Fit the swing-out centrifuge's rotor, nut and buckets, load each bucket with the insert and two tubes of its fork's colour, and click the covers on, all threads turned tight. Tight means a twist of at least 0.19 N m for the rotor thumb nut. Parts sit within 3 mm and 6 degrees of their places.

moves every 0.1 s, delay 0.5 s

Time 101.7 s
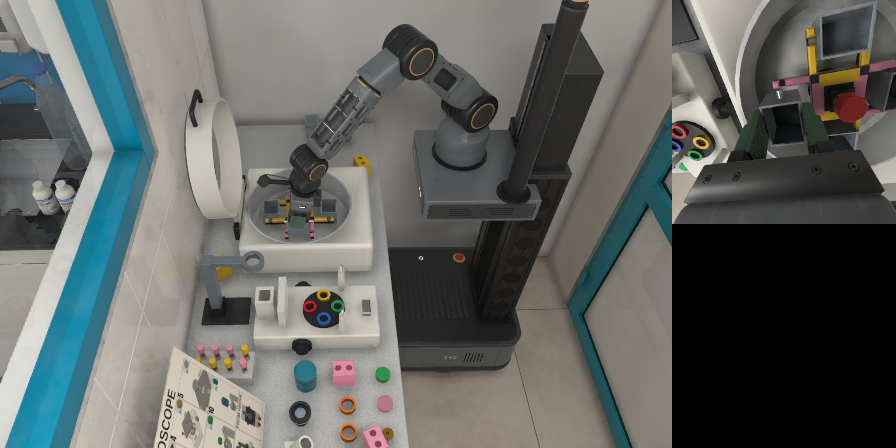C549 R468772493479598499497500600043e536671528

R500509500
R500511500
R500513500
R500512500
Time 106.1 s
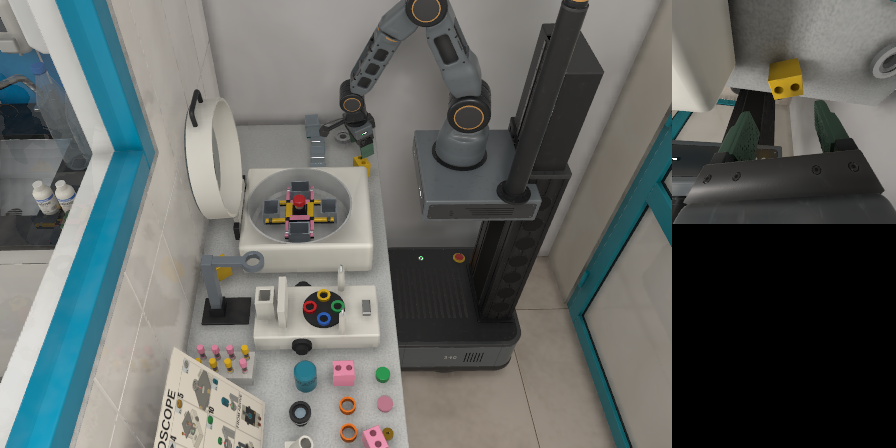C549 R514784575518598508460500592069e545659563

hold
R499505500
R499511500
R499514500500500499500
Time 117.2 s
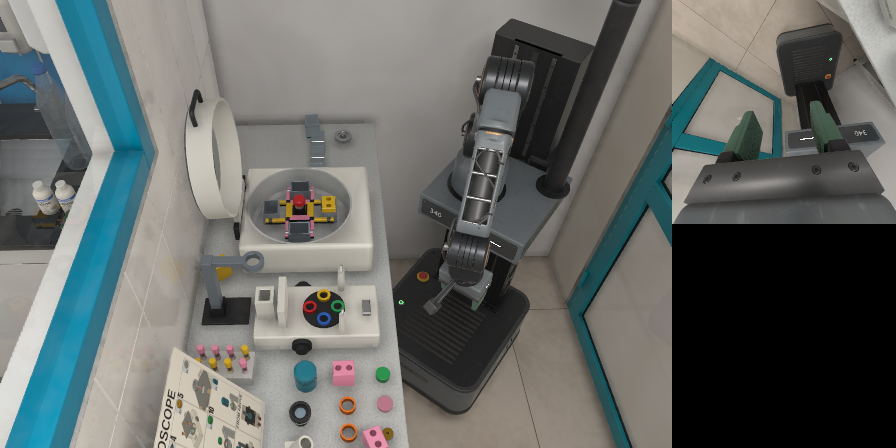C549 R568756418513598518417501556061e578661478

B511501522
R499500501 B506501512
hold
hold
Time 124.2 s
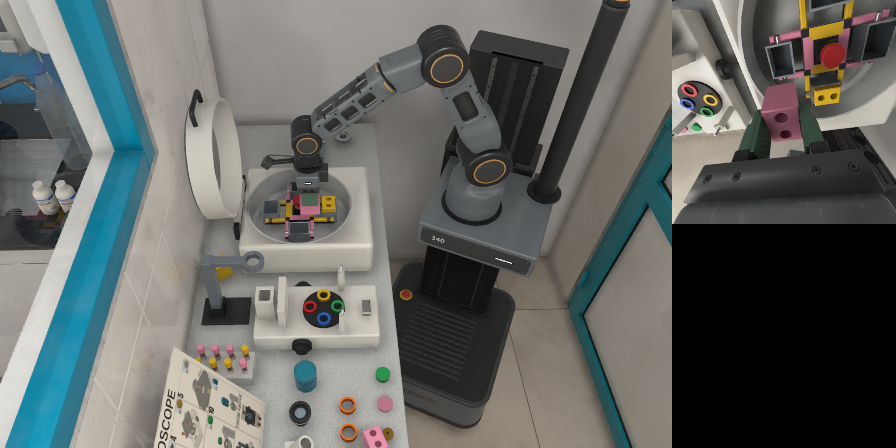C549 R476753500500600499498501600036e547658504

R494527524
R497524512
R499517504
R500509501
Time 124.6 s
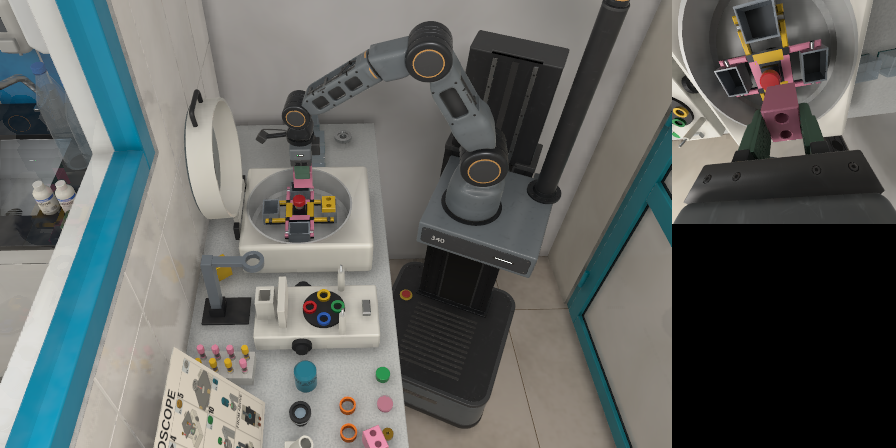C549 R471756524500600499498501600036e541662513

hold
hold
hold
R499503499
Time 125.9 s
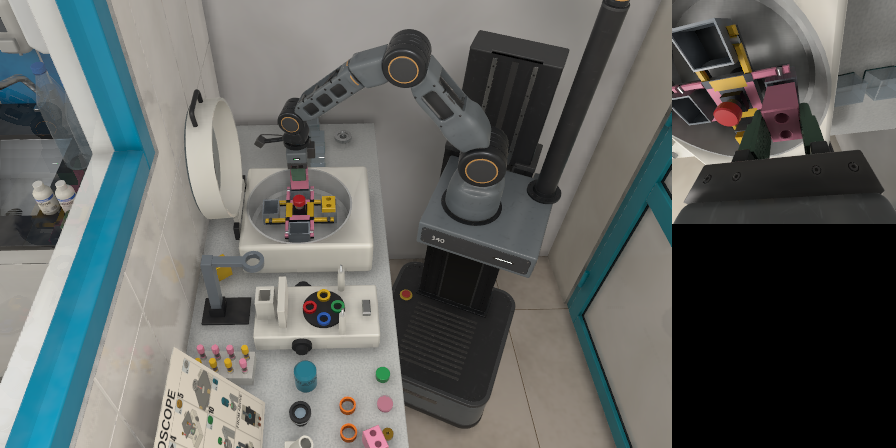C549 R468771533501600500497500600036e532669517

R501512500
R500509500
hold
R500501500
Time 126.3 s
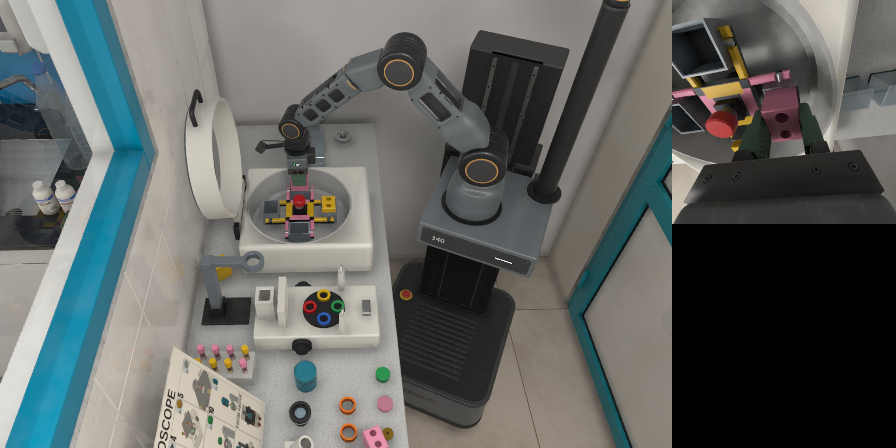C549 R468776533501600500497500600036e530672518

hold
hold
R500501500500500499513
hold
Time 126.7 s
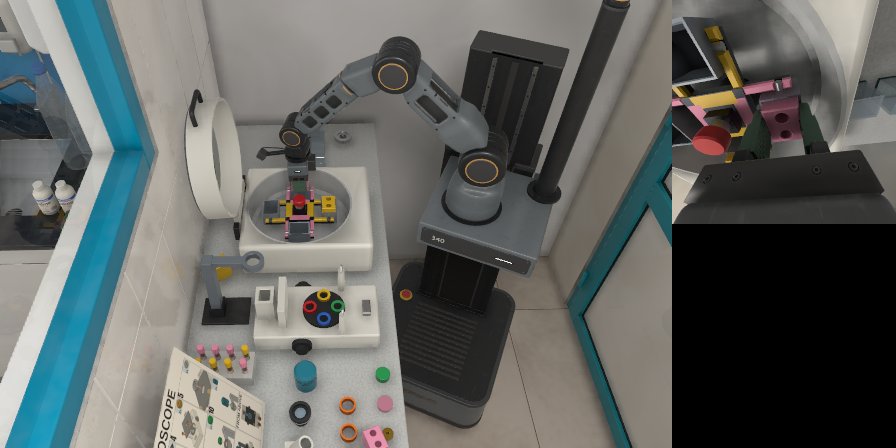C549 R468781533501600500497500600036e528674519

hold
hold
hold
hold
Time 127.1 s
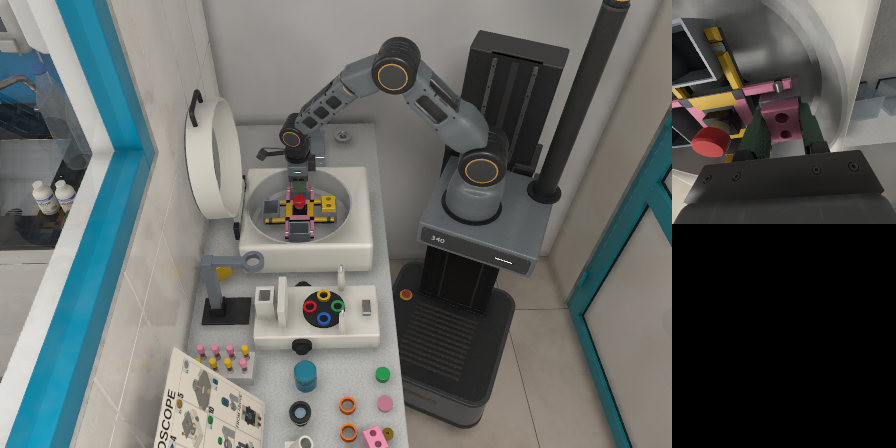C549 R468781533501600500497500600036e528674519

hold
hold
R500490500
R500479499500500500520
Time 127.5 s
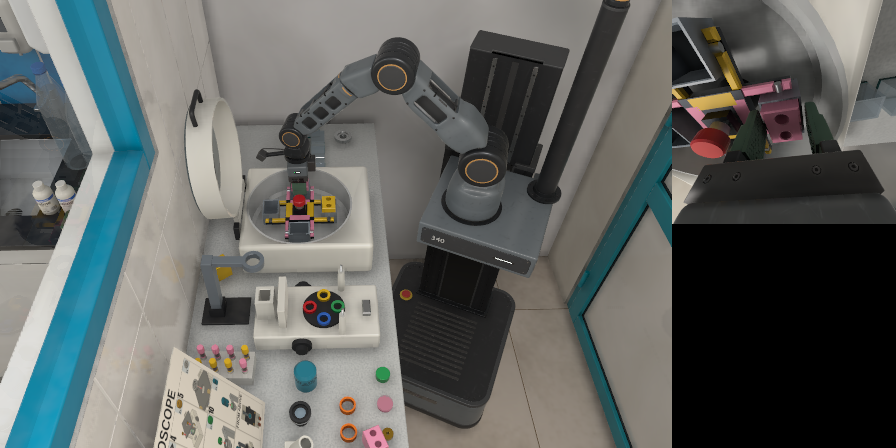C549 R468781533501600500497500600049e528674519

R501465496
R503457490499499501500
R507455477
R511460463500498501500
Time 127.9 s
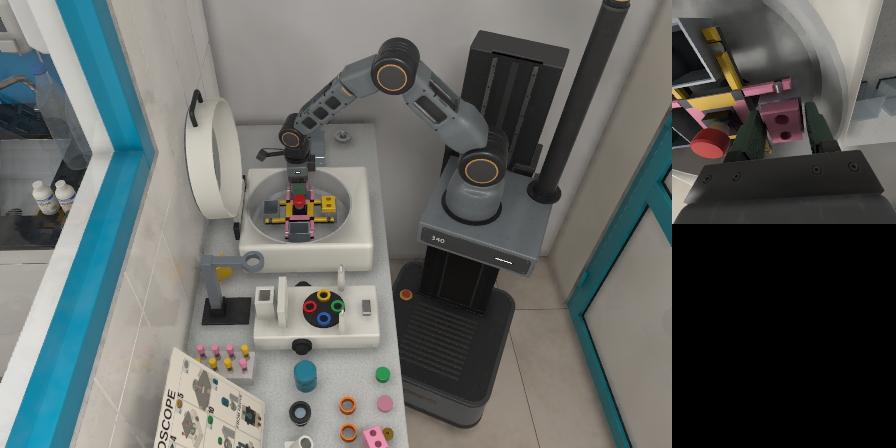C549 R468780533501600500497500600049e528674518

R514474451500497501500
R516489443499497502500
R517499440499497502500
R518502439499497502500
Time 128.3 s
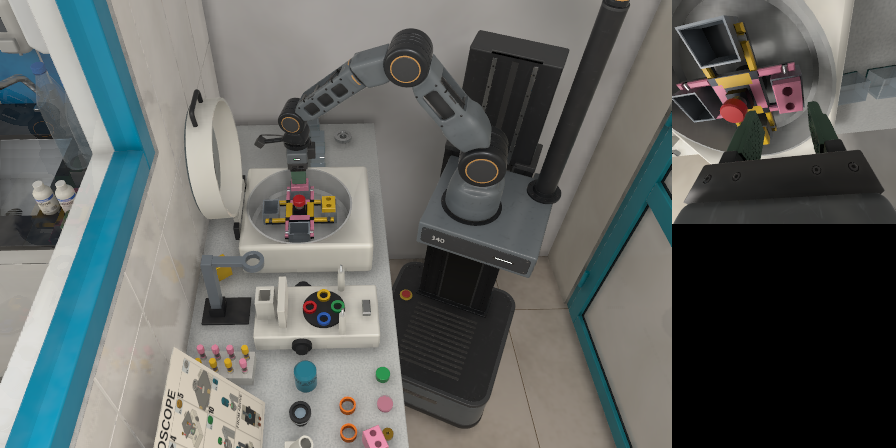C549 R469763528500600499496501600064e537665514

R518504440499497502500
R518504439499497502500
R517504439499497502500
R517504439499497502500
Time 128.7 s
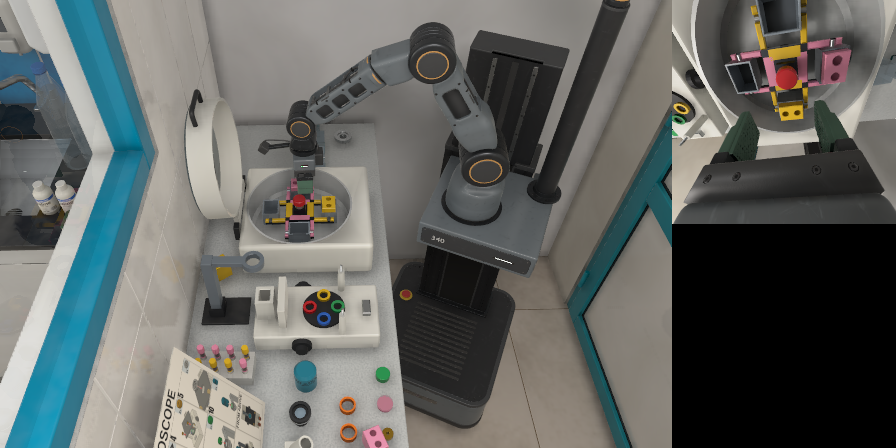C549 R475756505497600499492501600069e546659505

R517505438499497502500
R517505438499497502500
R517504439499497502500
R517504439498496502500
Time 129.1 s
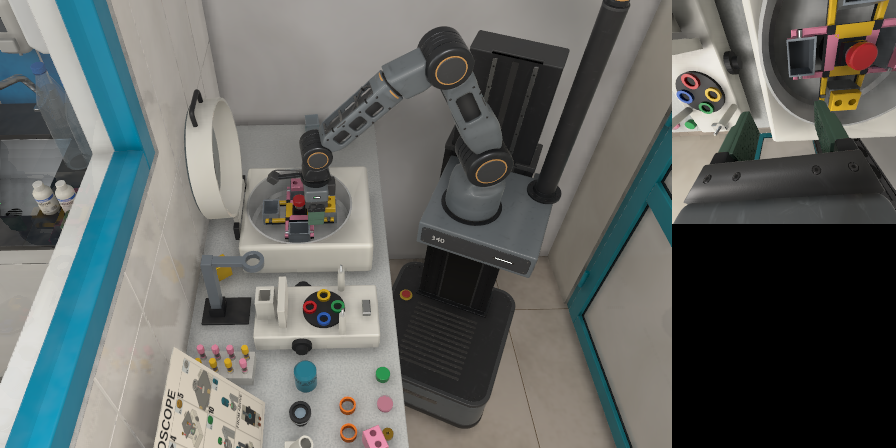C549 R482758480494600498487501599069e550657496

R517505439498497502500
R517505438499497502500
R517505438499497502500
R517504439499497502500
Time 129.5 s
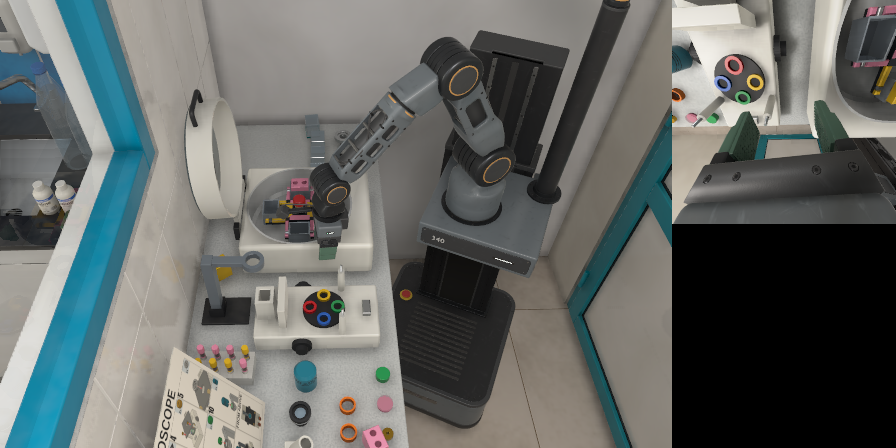C549 R489759453491600497483501599069e552658487

R517504439499497502500
R517504438499496502500
R517505438499496503500
R517505438499497503500
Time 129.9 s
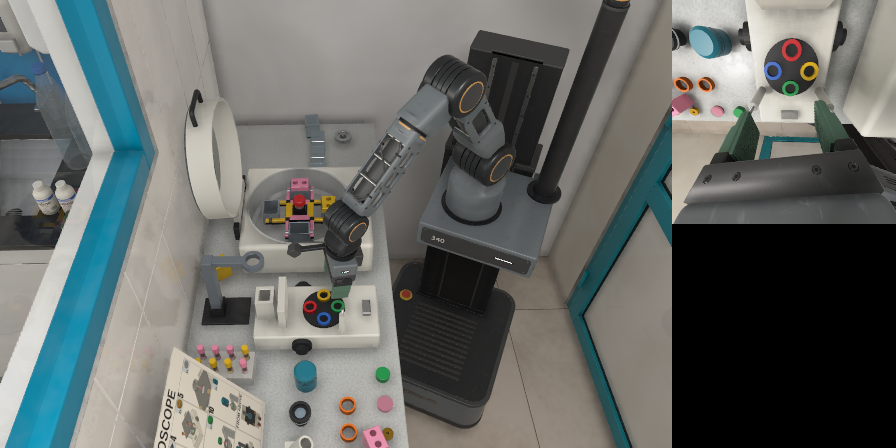C549 R496761427488599496478502598069e552661476

R517505439499497502500
R517505439499497502500
R516509440500497502500
R516516443500497502500
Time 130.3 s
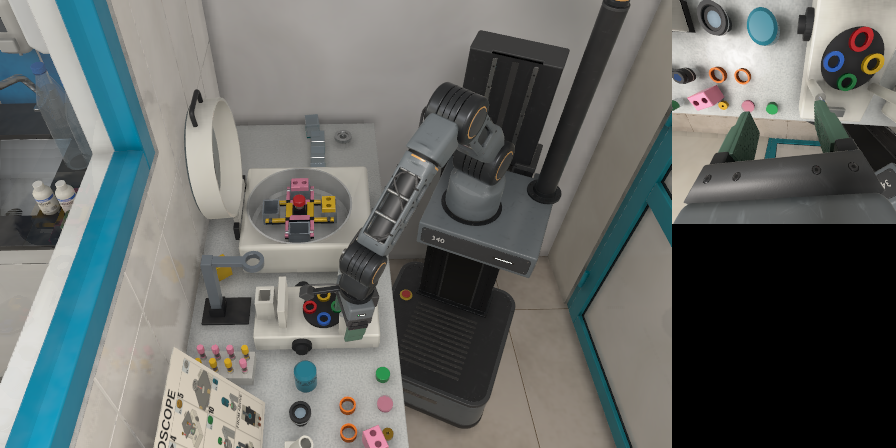C549 R503762401485599495473501596069e553669462

R514528451499497502500
R510538462499498502500
R505541476
R502538488
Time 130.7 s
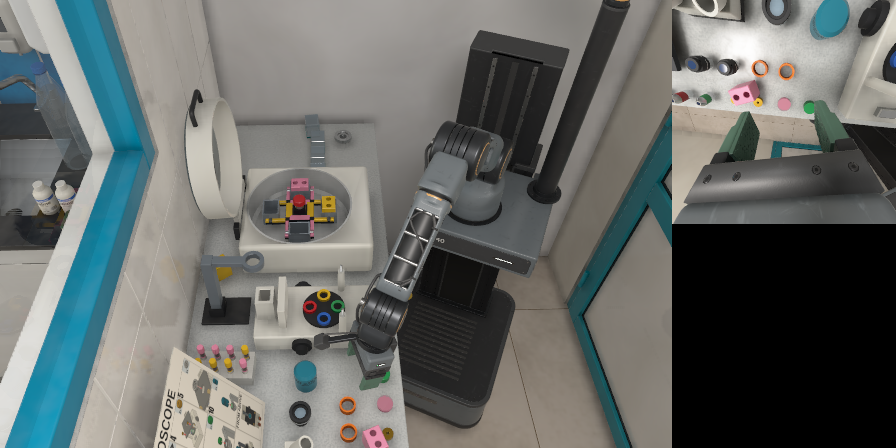C549 R510764376482598494469500595069e554682448

R500528496
R500518499
R500509500
hold
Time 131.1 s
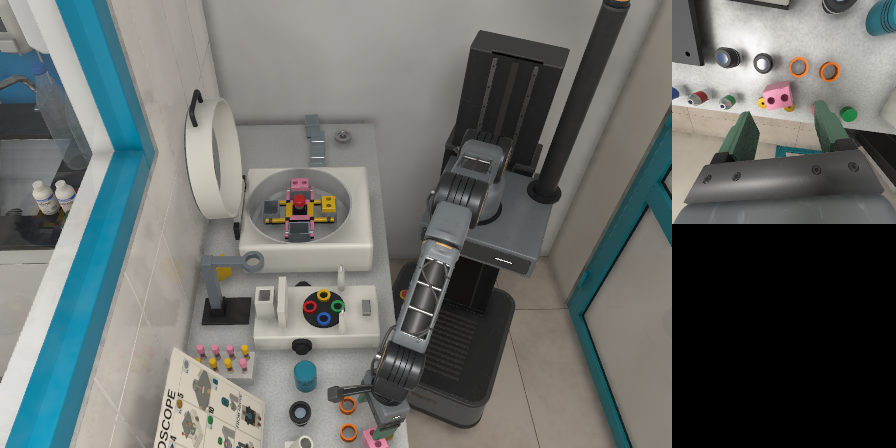C549 R514778359480598494467500594069e555702436

hold
hold
R500506500500498500500
R500511499500496500500
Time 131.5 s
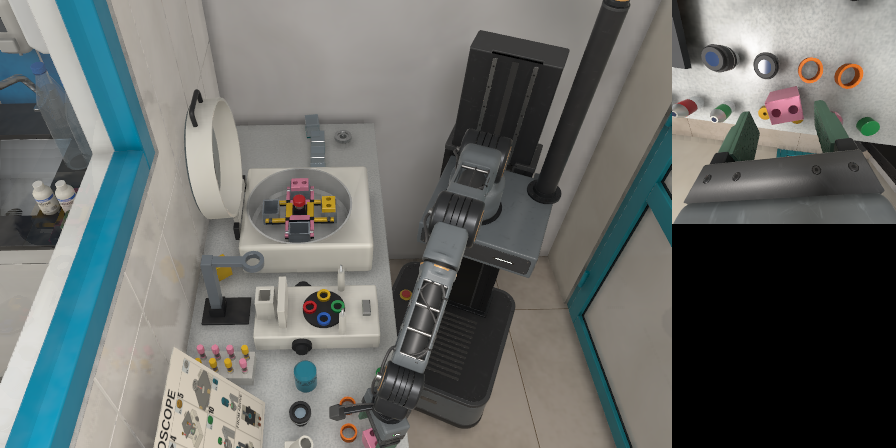C549 R514787358480598493467500594069e554708434

R500515499500496500500
R500515500500497500468
R500514500
R500511500
R500506500
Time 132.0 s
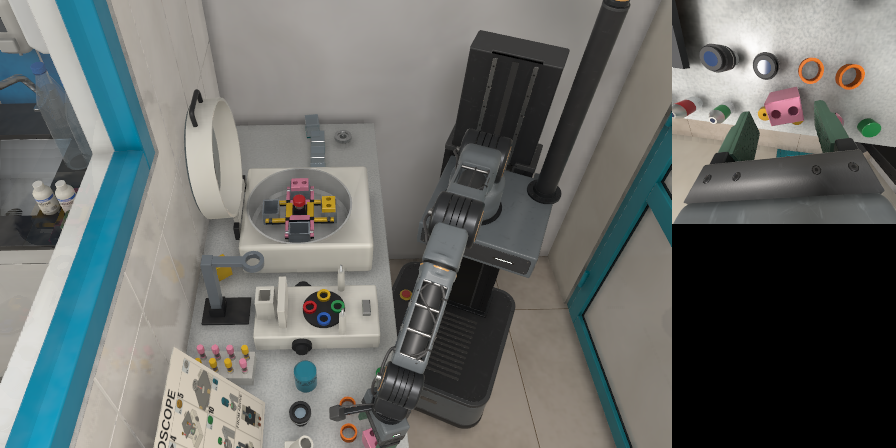C549 R515789358480598492465500594069e554709434

hold
R500500500
R500500500500500500490
R500500500500500500490
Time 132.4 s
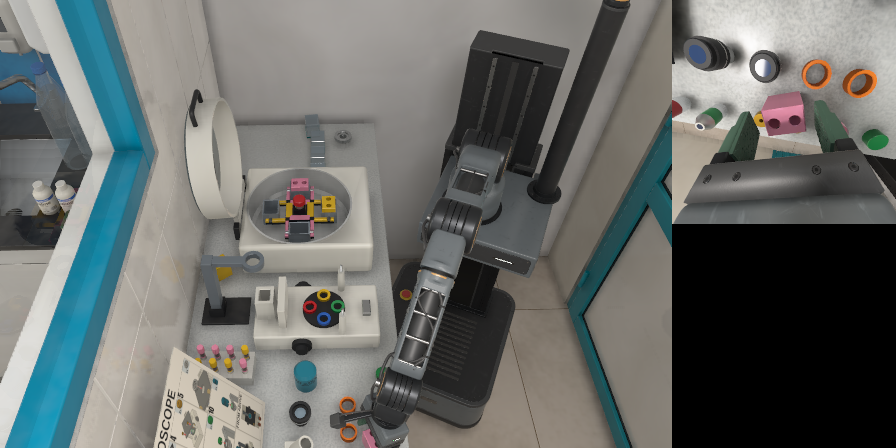C549 R514795357481598492462500592062e554712433

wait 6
R500491500
R500480500
R500466500
R499456502500499500500
R495447506500498500500
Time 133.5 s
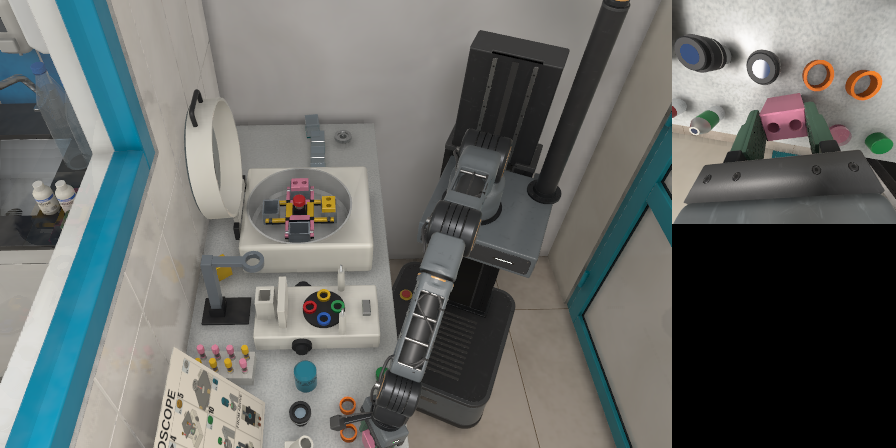C549 R514796357481598492462500592049e554713433

R489446514501496500500
R479452525501493499500
R471463535501490499500
R465478542501488499500
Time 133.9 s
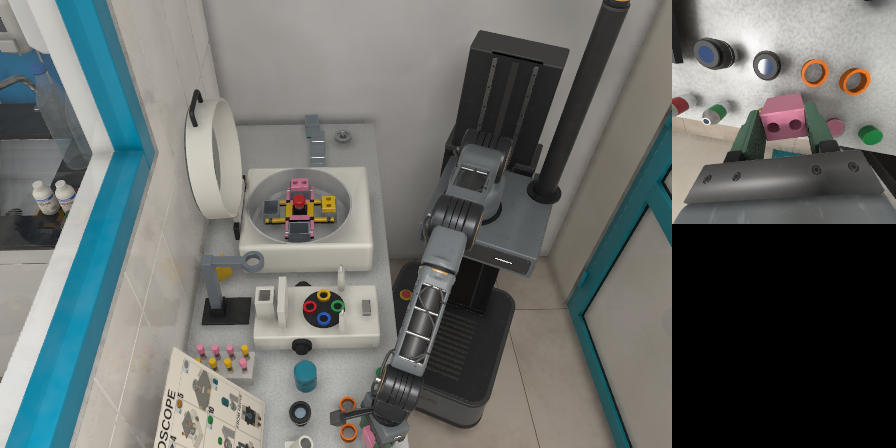C549 R514783357481598491461500592049e554704435

R463488545501487499500
R462494547501486499500
R462496547501486499500
R462497549501486499500
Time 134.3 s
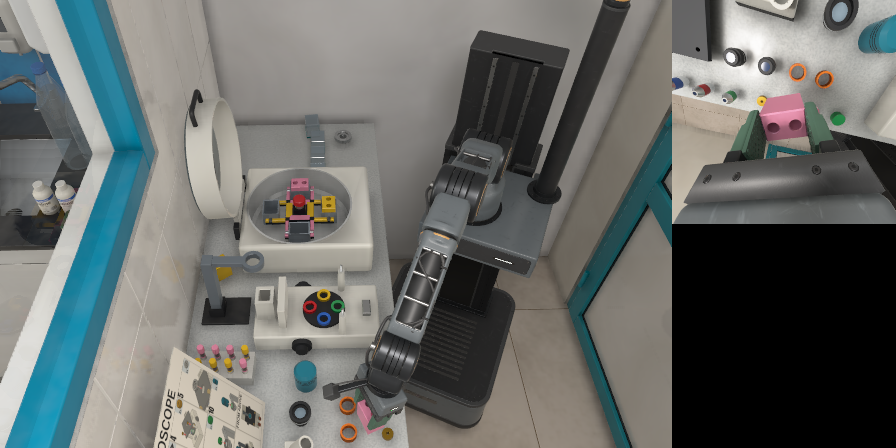C549 R507763368482598490452500588049e552688444

R465496550501486499500
R468496552501485500500
R472496553500485500500
R475496555500485500500
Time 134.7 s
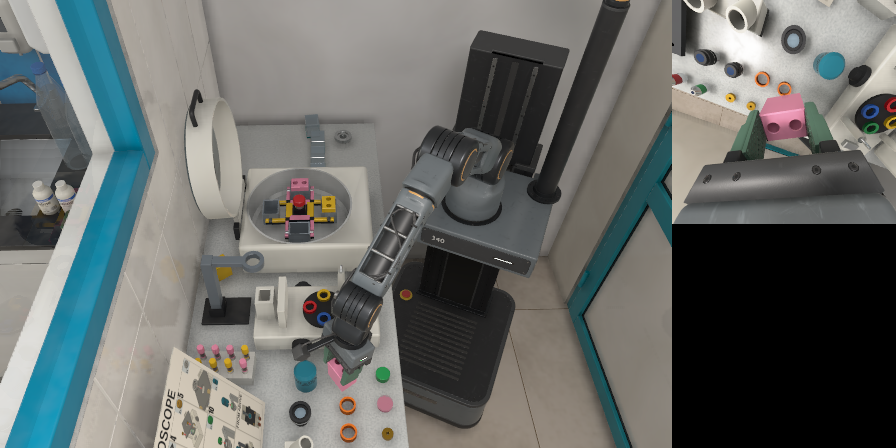C549 R493759385485598488437500578049e546678456

R478496557501485500500
R482496558501485500500
R486496559500485499500
R490496560500486500500
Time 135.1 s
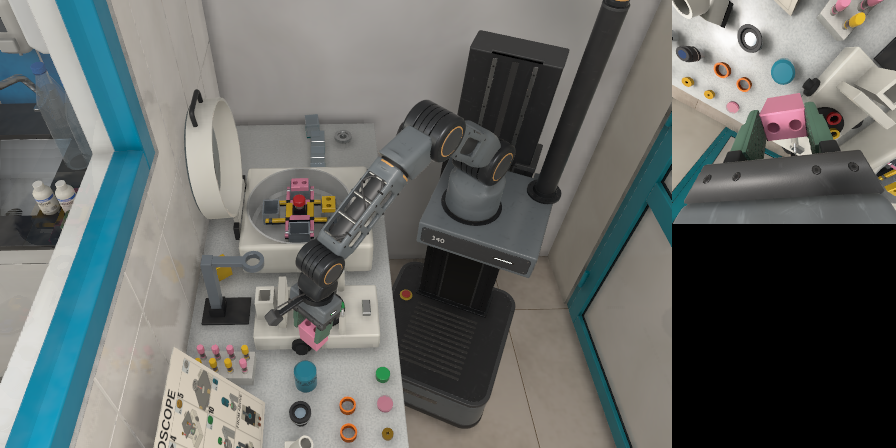C549 R477758410489598485420500560049e541673468

R493496561500486500500
R496496561500486500500
R498497561499485500500
R499497561499485500500
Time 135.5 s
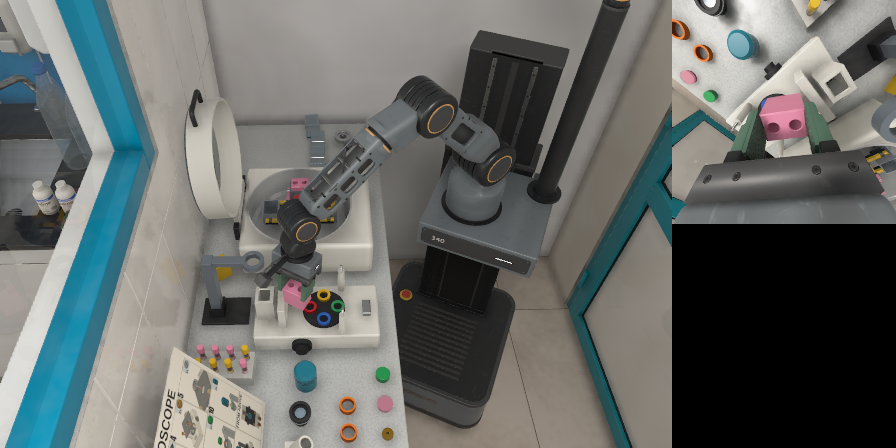C549 R470756432492598484410500544049e539668480

R500499560499486500500
R500505557500487500500
R500512552500488500500
R500520539500491500500
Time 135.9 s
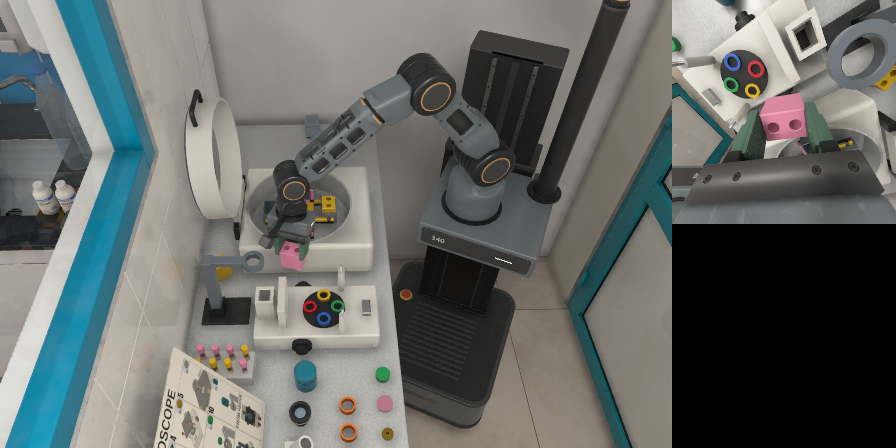C549 R468755458496598482403501525049e540663492

R499525524500494500500
R499522510
R500516503
R501508500500500501500
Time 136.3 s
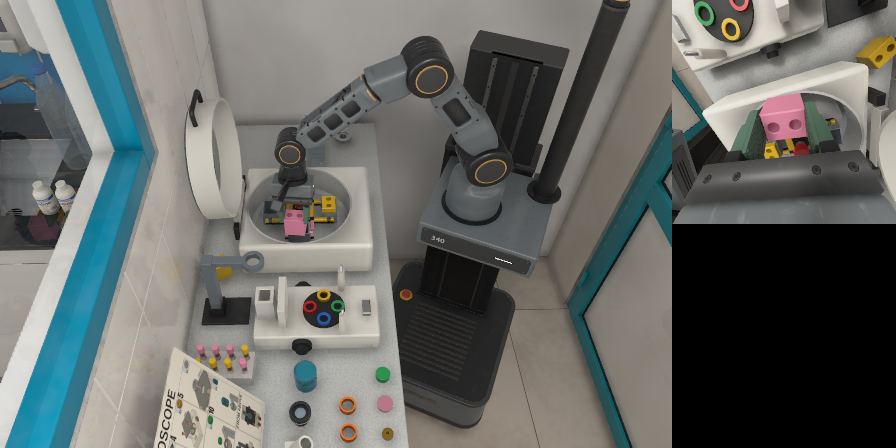C549 R469756483500598479400500505049e540662501

R501503500
hold
hold
R500502500499500500500
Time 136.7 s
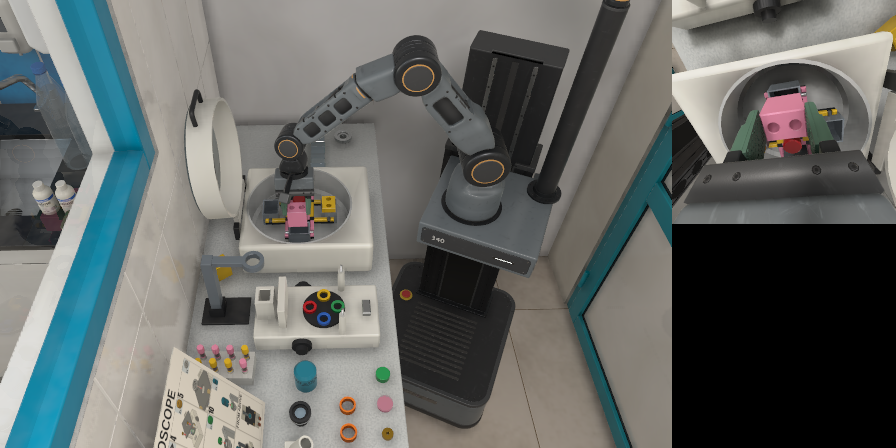C549 R469765492501598479400501497049e535666504

R500504501498500500500
R500507501
R500508501
R501509500
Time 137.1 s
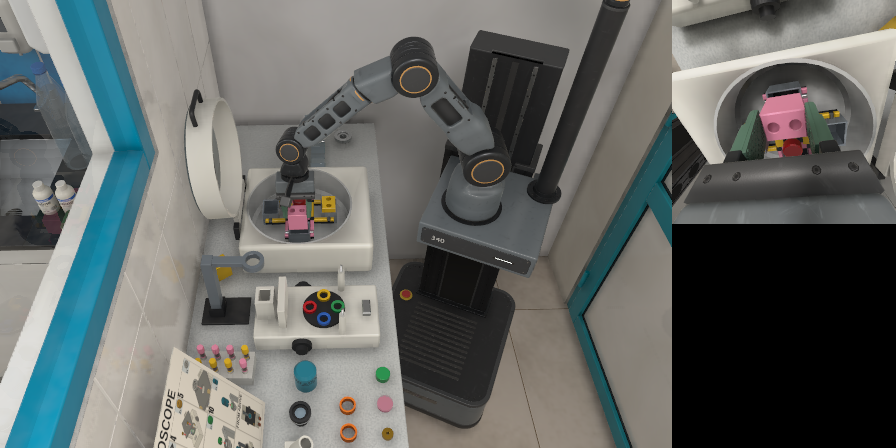C549 R469766492500598479400500497049e535666504

R501511500
R500514499
R500516499
R500514499
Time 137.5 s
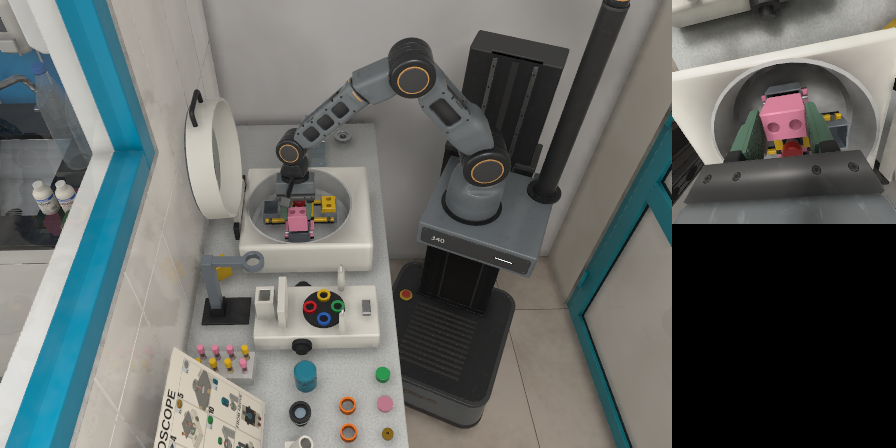C549 R469769493501597477400500497049e534667504

R500512500
R500510500
R500508500
R500504500
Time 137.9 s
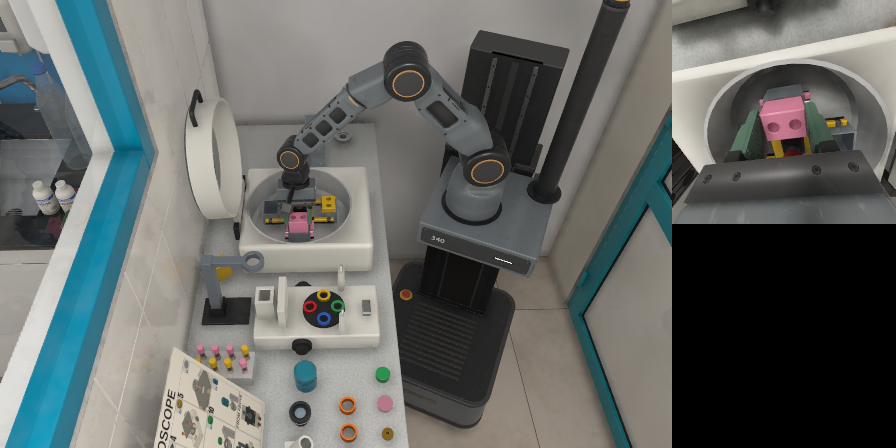C549 R469775492500597477400500497049e531669504

hold
hold
R500500500500500500512
hold
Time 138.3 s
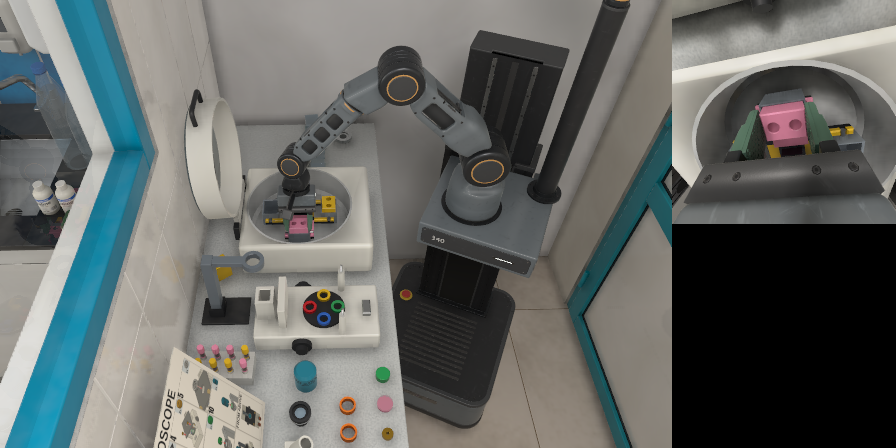C549 R469780492501597477400500497049e529671504

hold
hold
hold
hold
hold
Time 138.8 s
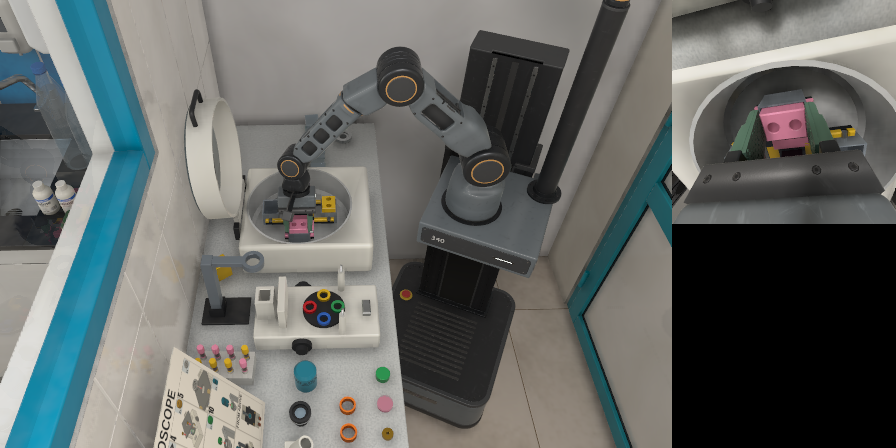C549 R469780492500597477400500497056e528672504

hold
R500490500
R499479498500502499519
R495467491502512497500
R490461482504523494500
R486459474506534492500
R484461470508542491500
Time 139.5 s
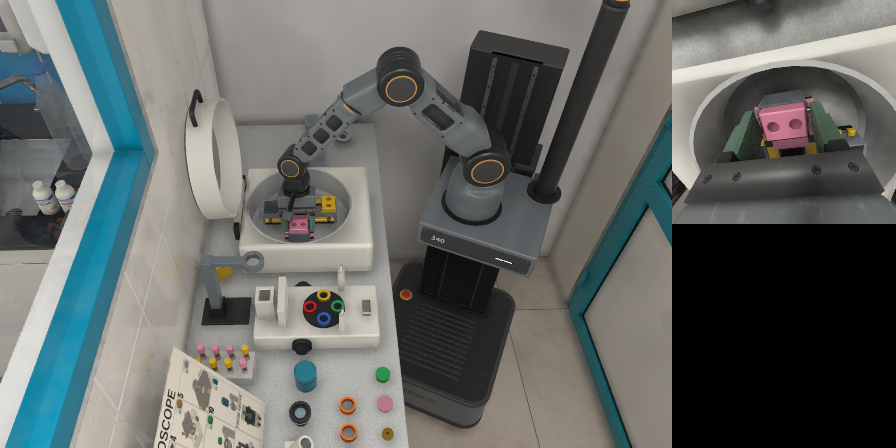C549 R469780492501597477400500497061e529671504

R483465469509545491500
R482468469509545492500
R482470469509544494500
R484472471509542495500
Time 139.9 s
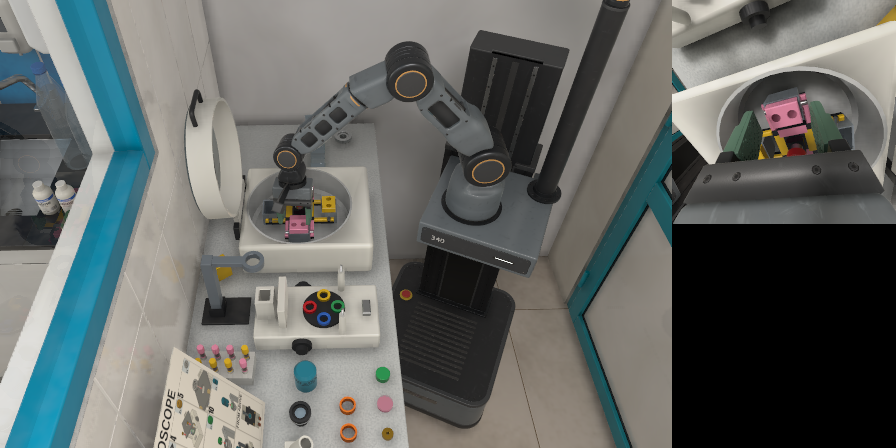C549 R466765487501598481402506521066e534667501

R486476475508536496500
R488481480507529498500
R492488486505521499500
R495494490503514500500
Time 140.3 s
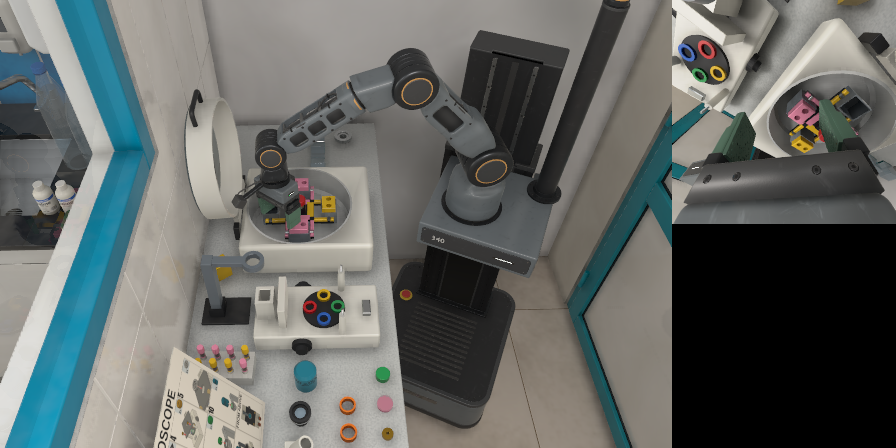C549 R457748473505600493442509581080e532669493

R498498496
R499499499500502500500
hold
R500500500
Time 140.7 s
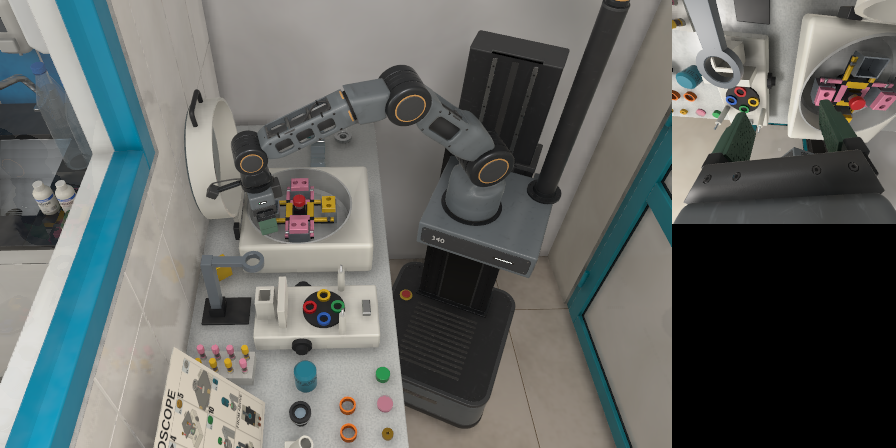C549 R453740464508600500480502598080e528675488

R501500500
R506496502
R512492504
R520486507
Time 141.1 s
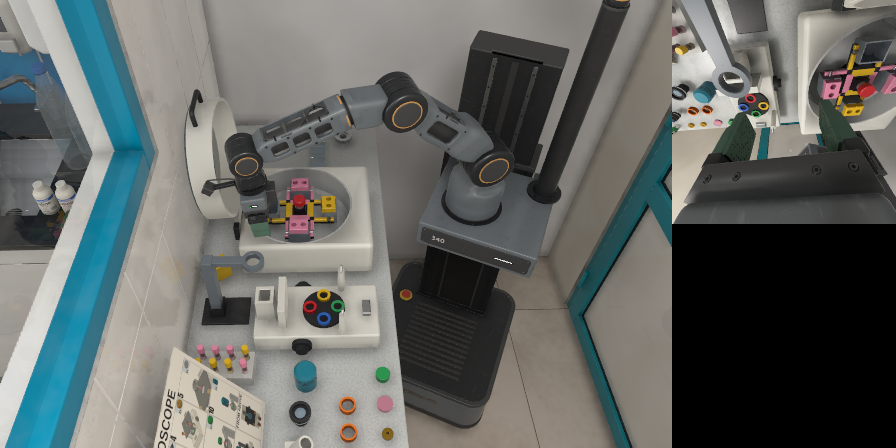C549 R452739463508600501489500599080e527676487

R526482508
R530478510
R531478510
R528481510
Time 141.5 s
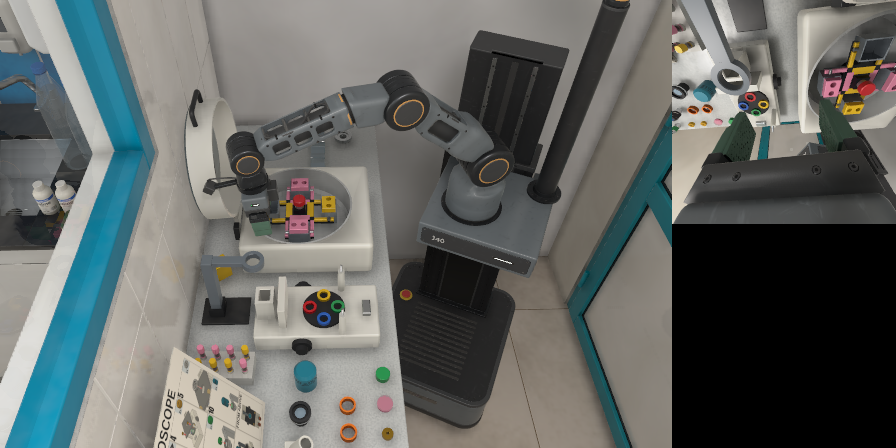C549 R454738464508600501489500599080e530673488

R523485508
R517490506
R511495504
R505498501
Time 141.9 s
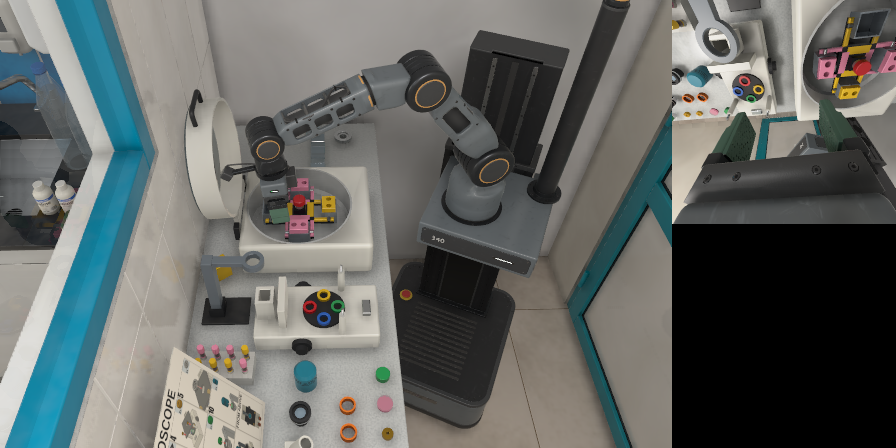C549 R466729467508600501489500599080e542662491

hold
R500500500
hold
B499500501
